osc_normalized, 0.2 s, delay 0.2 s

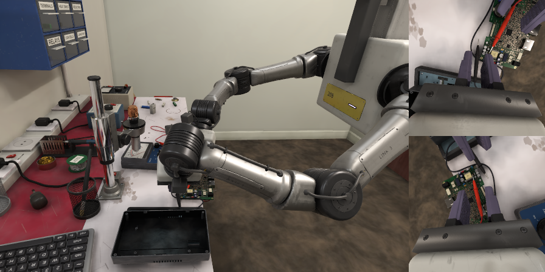R 622 174 55, 28 71 -64, 93 -37 0, 29. L 664 259 56, 5 -49 -87, -100 -2 -4, 19. Base. Camera 671 746 438, -13 -88 -45, -99 12 5

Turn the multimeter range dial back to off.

[-0.073, -0.246, 0.066, 0.000, 0.000, 0.000, 0.37, 0.017, -0.089, 0.053, 0.065, -0.101, -0.182, 0.37, 0.000, 0.000, 0.000]
